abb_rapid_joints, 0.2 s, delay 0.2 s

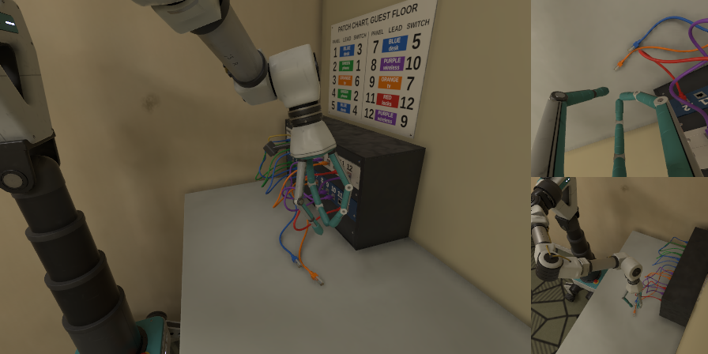R joints 99 45 -124 103 76 -67 36, 617 -299 968, 15 -18 -97, 89 46 5, 16, tips 0 -29 199, 6 3 199, -6 3 199. Torso joints 489. Base. Camera 395 -685 1262, 22 89 -40, 96 -27 -6
MoveAbsJ [99.2,44.6,-124.2,103.0,75.8,-66.5,35.8], vmax, fine, tool0;
g_MoveTo 15.8;
Set_thumb [0.0,-29.2,199.4];
Set_index [5.9,3.3,199.5];
Set_middle [-6.1,3.3,199.5];
Set_torso [489.1];
Set_base [0.0,0.0,0.0];

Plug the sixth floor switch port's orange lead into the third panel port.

MoveAbsJ [90.3,44.2,-122.7,98.0,70.6,-63.0,39.5], vmax, fine, tool0;
g_MoveTo 15.3;
Set_thumb [0.0,-30.0,198.6];
Set_index [5.4,3.3,199.3];
Set_middle [-5.7,2.8,199.7];
Set_torso [486.1];
Set_base [0.2,0.0,0.0];
